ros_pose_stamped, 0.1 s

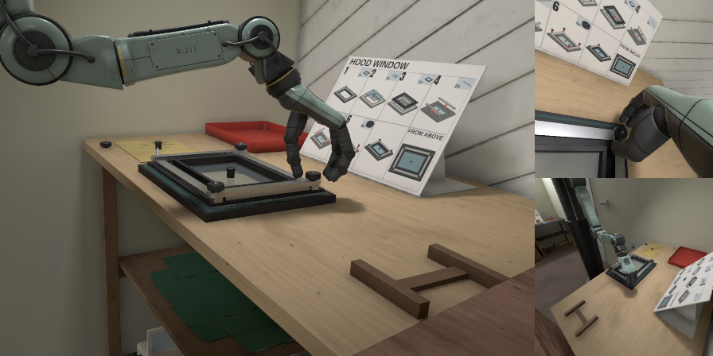R 736 -131 61, 0 0 -100, 93 -38 0, 39, tips 20 27 149, 27 85 150, 6 86 149, -16 87 146. Base. Camera 216 -880 283, 47 84 -26, 88 -48 5
pose: {position: {x: 0.7357, y: -0.1308, z: 0.0606}, orientation: {x: 0.829, y: 0.559, z: -0.002, w: 0.000}}
gripper: {position: 0.0395}
thumb: {thumb_x: 0.0195, thumb_y: 0.0270, thumb_z: 0.1489}
index: {index_x: 0.0269, index_y: 0.0854, index_z: 0.1497}
middle: {middle_x: 0.0055, middle_y: 0.0857, middle_z: 0.1494}
ring: {ring_x: -0.0161, ring_y: 0.0866, ring_z: 0.1456}
base: {forward: 0.0000, left: 0.0000, turn_left: 0.000}

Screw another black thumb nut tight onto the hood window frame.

pose: {position: {x: 0.7354, y: -0.1318, z: 0.0605}, orientation: {x: 0.788, y: 0.615, z: -0.002, w: 0.000}}
gripper: {position: 0.0400}
thumb: {thumb_x: 0.0193, thumb_y: 0.0271, thumb_z: 0.1491}
index: {index_x: 0.0269, index_y: 0.0857, index_z: 0.1498}
middle: {middle_x: 0.0056, middle_y: 0.0857, middle_z: 0.1493}
